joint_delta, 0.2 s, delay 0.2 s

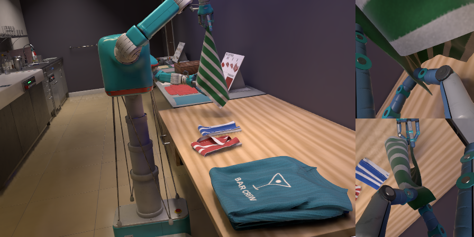R joints 125 25 -84 60 126 -91 58, 460 36 1310, 6 15 -99, 100 6 7, 0, tips 0 -4 119, 83 0 119, 0 4 120, -79 0 121. L joints 19 44 -56 123 143 33 -13, 438 91 998, 81 -58 -9, -58 -81 0, 0, tips 0 7 120, 84 0 118, 0 -5 118, -78 0 121. Torso joints 530. Base. Camera 151 -1790 1357, 5 96 -29, 99 -8 -11

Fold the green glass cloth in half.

R497501504501496498478501t500520483i503500498m500469470r500500500 L516519494497518476504500t500478483i501500500m500528474r502500501 B500500500
